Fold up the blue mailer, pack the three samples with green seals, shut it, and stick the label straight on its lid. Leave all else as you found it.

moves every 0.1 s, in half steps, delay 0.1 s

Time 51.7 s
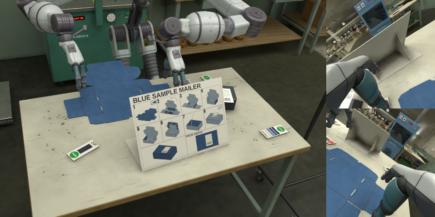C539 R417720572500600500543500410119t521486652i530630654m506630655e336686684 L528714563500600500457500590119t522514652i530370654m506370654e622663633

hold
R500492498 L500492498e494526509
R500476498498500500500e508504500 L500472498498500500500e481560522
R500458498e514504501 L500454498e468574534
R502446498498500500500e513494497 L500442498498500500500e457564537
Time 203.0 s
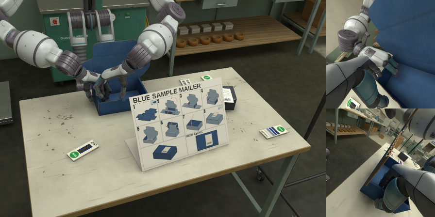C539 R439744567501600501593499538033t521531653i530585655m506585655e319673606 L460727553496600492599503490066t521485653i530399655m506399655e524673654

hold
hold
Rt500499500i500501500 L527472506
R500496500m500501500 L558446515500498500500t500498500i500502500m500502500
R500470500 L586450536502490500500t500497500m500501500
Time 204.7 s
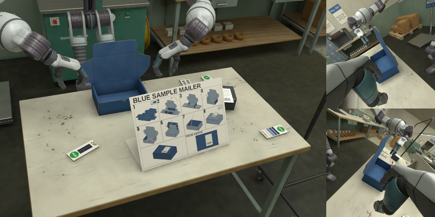C539 R414714549499600505593499536049t521523653i530593655m506593655e307656604 L522714591498600505593500536050t522477653i530407654m506407654e565665703

hold
L498498498
hold
R502500502
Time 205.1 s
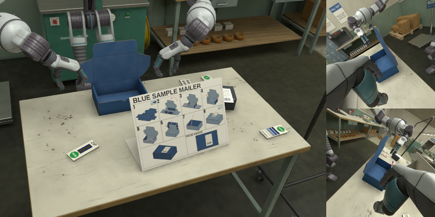C539 R414715549498600506593499536050t521522653i530593655m506594655e307656603 L522714590498600506593500536051t522478653i530406654m506406654e565665702

L500498500
hold
hold
hold
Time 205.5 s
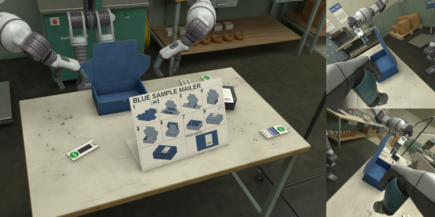C539 R414715549498600506593500536050t521522653i530593655m506594655e307656603 L522714590498600506593500536051t522478653i530406654m506406654e565665702

hold
B503503500
B509509500
B516516500
B522522500
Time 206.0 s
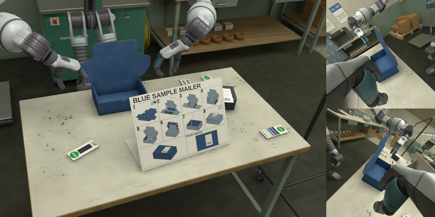C539 R415714548499600506593499536050t521522653i530593655m506594655e309656602 L523713590498600505593500536051t522478653i530406654m506406654e567665702

R509502498500500502500 B527527500
B531531500
B533533501
B535535501
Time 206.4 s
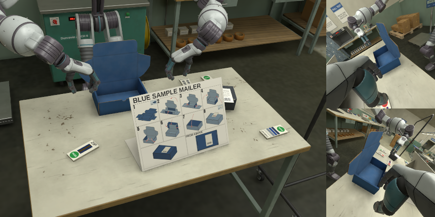C539 R431714542498600505593500536050t521522653i530593655m506594655e323656596 L538714583498600506593500536051t522478653i530406654m506406654e581665695

R500502500 B535535500
B535534500
B533532500
B529530500
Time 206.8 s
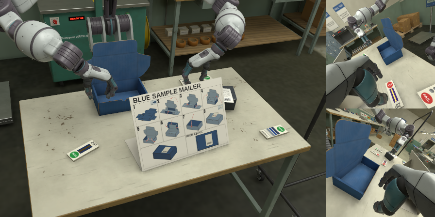C539 R450715533498600505593500536050t521522653i530593655m506594655e343656588 L557714575498600506593500536051t522478653i530406654m506406654e600665687

B525525500
B520520500
B514514500
B507507500
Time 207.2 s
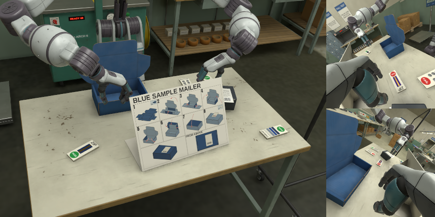C539 R465715527498600506593500536050t521522653i530593655m506594655e357656581 L572714569498600506593500536051t522478653i530406654m506406654e615665681

hold
hold
R496498501
hold
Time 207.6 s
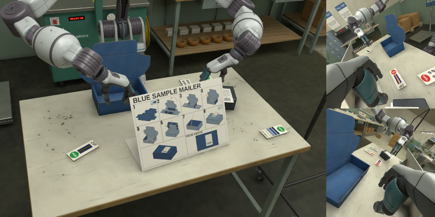C539 R467715526498600506593500536050t521522653i530593655m506594655e359656580 L574714568498600506593500536051t522478653i530406654m506406654e617665680

hold
R469518454498532500500 L521520552498496500500t500502500i500498500m500498500
R432534411496564499500 L536536605496494499500
R409540393496580499500t500496500i500504500m500503500 L543544635496492499500t500505500i500495500m500495500
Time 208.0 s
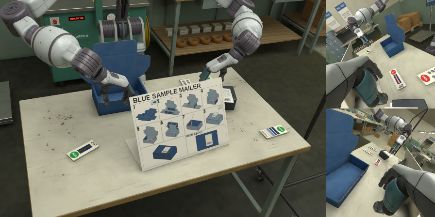C539 R465716522498600505596500529051t521522653i530593655m506594655e358656581 L575715571498600505593500537052t522478653i530406654m506406654e618665684

R413538394494580499500t501500500i500501500m499500500e453490528 L541540634496494501500t500502500i500499500m500498500
R416542391492580500500t500497500i500503500m500503500 L544544631496494501500t500504500i500496500m500496500
R417546389492580500500t500499500i500501500m500501500 L543548627498492502500t500501500i500499500m500499500e523442632
R417544389494580501500t500496500i500504500m500504500 L543546625498492500500t500505500i500495500m500496500
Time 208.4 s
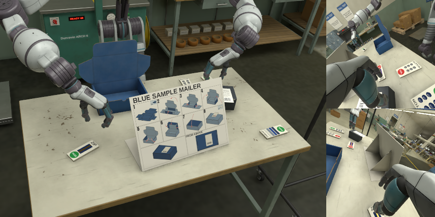C539 R447725500501600503596500471054t521521653i530595655m505595655e349655587 L584724599499600501591501542059t521482653i530403654m506402654e625660715

R421538396494574501500t500493500i500507500m500507500 L541542618498494500500t500506500i500494500m500494500
R451524436494548501500t500493500i500507500m500507500 L525526578
R481510475
hold
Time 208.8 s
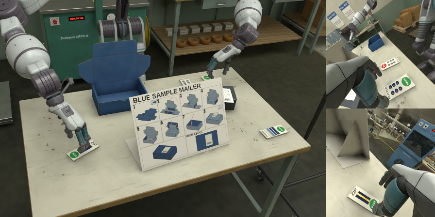C539 R432732481501600501571500430067t521515654i530602655m506602655e348656588 L592732622499600499589501546071t521487653i530396654m506396654e628646737

Lt500501500
hold
R500498502498500500500
L500500502
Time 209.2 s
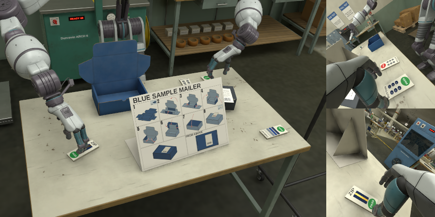C539 R431733480501600500570499429070t521513653i530604655m506604655e348656588 L592733622499600500589501546073t521489653i530395654m506395654e628646736

L498502502
hold
hold
hold
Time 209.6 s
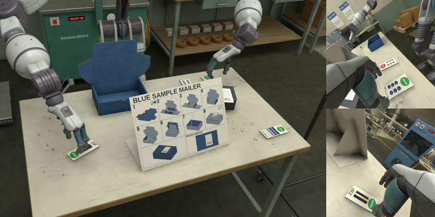C539 R431733480501600499570498429070t521513653i530604655m506604655e347656588 L592733622499600500589501546073t521489653i530395654m506395654e628646736

hold
R507530516t500497500i500502500m500502500 L489530512500502500500t500502500i500498500m500498500
R510560529 L481560522500504500500
R509584525i500502500m500502500e507526506 L483580519
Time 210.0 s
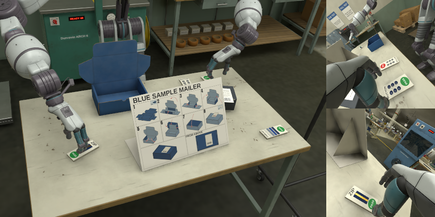C539 R432734481501600499570498429071t521512653i530604655m506604655e347657589 L591735623499600500589501545074t521489653i530395654m506395654e628647737

R503574507t501500500i500499500m500500499 L495574505498502500500t500499500i500501500m500501500
R500558500i500499500m500499500 L500556500t500499500
R500534500t500501500 L500532500
R500510500 L500514502
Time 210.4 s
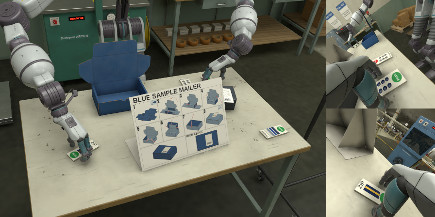C539 R433750484501600499570499429074t521510653i530605655m506605654e349662590 L589750625498600499590502544075t522490653i530395654m506394654e626654736

Rt500504500i500497500m500497500 L500514502t499496500i500504500m500503500
Rt500506500i500493500m500494500 Lt500493500i500508500m500506500
Rt500509500i500491500m500491500 Lt500489500i500511500m500510500
Rt500512500i500489500m500489500 Lt500487500i500512500m500512500
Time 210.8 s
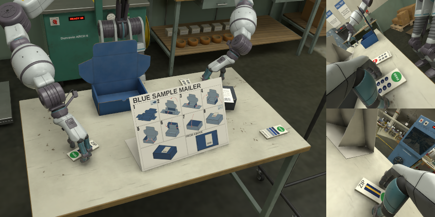C539 R433750484501600499570499429070t521511653i530602655m506602655e350662589 L589750625500600500590500544073t521490653i530397654m506396654e626654735

Ri500489500m500489500 Lt500487500i500512500m500511500
Rt501511500i500488500m500489500 Li500512500m500511500
Rt501511500i500494500m500495500 Lt500488500i500512500m500510500
Rt501512500i500494500m500495500 Lt501488500i500506500m500504500
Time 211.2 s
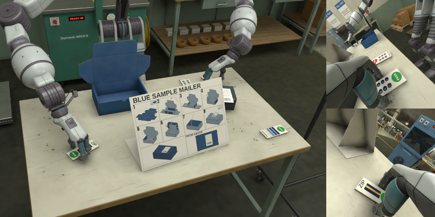C539 R433750485500600500570499429052t521516654i530589655m506589655e350662589 L589750625500600500590500544056t521485653i530407655m506410654e626654735

Rt500502500i500498500m500499500 Lt501500500i500505500m500499500
Rt500506499i500494499m500497499 Lt501495499i500503499m500501499
Rt501512498i500491498m500496499 Lt501489499i500507499m500504499
Rt501518497i500488497m500495498 Lt501482499i500510498m500506499
Ri500490497 Lt501481499i500511498m500506499
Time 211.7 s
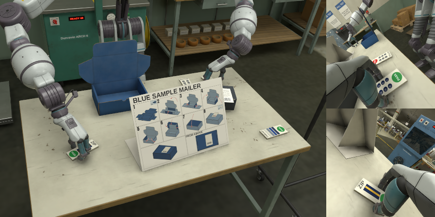C539 R433750484501600500570499429046t521518653i530585655m506585654e350663589 L589750625499600500590501544052t521485653i530411655m506413654e626654735

Rt501520497i500488497m500494498 Lt501480498i500512498m500507499
Rm500494499
Lt501480497m501507498
hold
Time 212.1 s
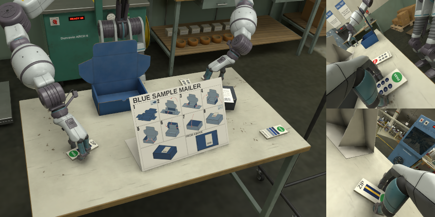C539 R433750484500600500570499429045t521518653i530583654m506584654e350663589 L589750625500600500590501544050t521484653i530413655m505415655e626654735

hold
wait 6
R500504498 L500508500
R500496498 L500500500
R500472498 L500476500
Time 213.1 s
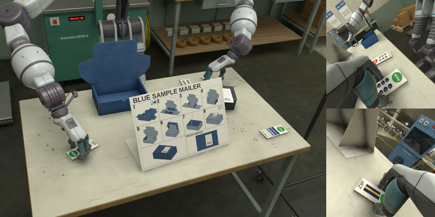C539 R433750484500600499570499429045t521518653i530583654m506583654e350662589 L589750625499600500590501544049t521484653i530413655m506415655e626654735

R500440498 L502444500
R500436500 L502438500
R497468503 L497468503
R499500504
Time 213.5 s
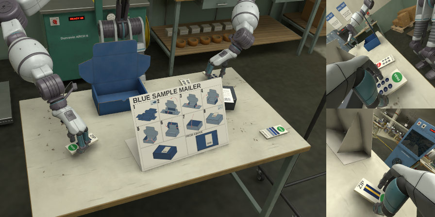C539 R433739484501600498570498429044t521519653i530584655m506584655e347659590 L589740625499600499590501544043t521480653i530416654m506416654e627649737

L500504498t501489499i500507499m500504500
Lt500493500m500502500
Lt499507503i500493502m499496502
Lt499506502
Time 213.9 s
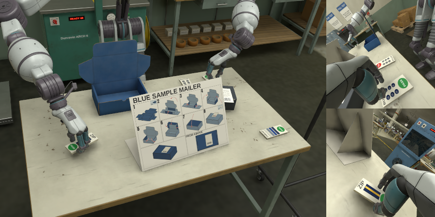C539 R433740484501600499570498429044t521519653i530584655m506584655e347658590 L589740625499600499590501544016t522461651i530427653m506422653e627649737

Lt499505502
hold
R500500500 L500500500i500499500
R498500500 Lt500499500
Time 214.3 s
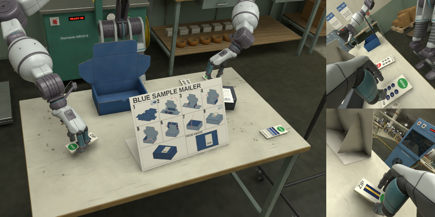C539 R433740484501600499570498429044t521519653i530584655m506584655e347658590 L589740625499600499590501544029t521468653i530418655m505417655e627649737

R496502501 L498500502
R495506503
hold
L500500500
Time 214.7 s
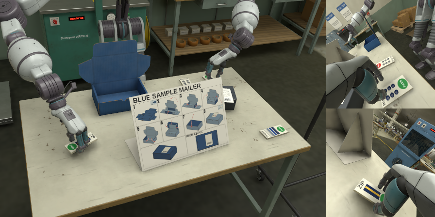C539 R432740484501600499570498429044t521519653i530584655m506584655e346658590 L589740625499600499590501544029t521467653i530418655m505417655e627649737

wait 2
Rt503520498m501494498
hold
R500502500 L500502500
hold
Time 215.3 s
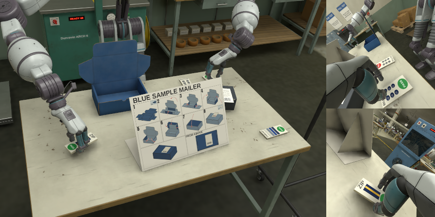C539 R432740484501600499570498429044t522519653i530584655m506584655e346658590 L589740625499600499590501544029t521467653i530418655m505417655e627649737

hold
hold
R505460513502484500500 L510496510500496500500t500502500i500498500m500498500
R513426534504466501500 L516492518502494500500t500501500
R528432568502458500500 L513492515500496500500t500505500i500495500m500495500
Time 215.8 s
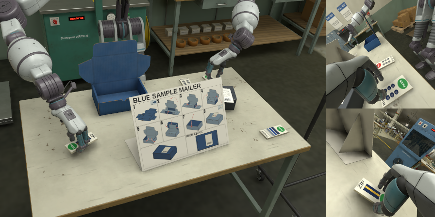C539 R433738485501600499573499432044t522519654i530584655m506584655e346658590 L589740626499600500590501544029t521467653i530417655m505417655e628648738

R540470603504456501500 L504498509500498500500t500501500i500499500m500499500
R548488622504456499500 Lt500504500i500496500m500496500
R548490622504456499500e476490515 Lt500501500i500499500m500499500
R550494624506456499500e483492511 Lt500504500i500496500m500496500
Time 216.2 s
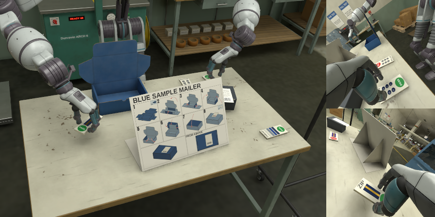C539 R440728504500600500591500457044t522519654i530584655m506584655e340654593 L591738628499600500589501546036t521470653i530414655m505414655e628645740

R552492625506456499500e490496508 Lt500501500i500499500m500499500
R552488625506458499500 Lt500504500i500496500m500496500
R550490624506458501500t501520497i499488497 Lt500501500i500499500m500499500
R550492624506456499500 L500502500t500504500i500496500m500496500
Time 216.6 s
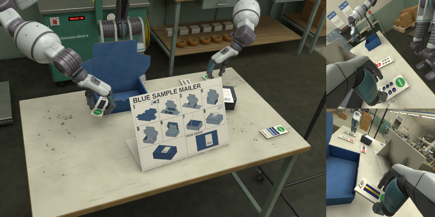C539 R451726530500600503599500487044t522519654i530584655m506584655e337652595 L591738628499600500589501546042t521473653i530411655m505410655e628645740

R552492625506456499500 Lt500501500i500499500m501500500
R550494624506456499500 Lt500504500i500496500m501496500
R549500618504458501500 L500508500t500501500i500499500m500499500
R537532588504468501500e525524489 L500542500t500504500i500496500m500496500
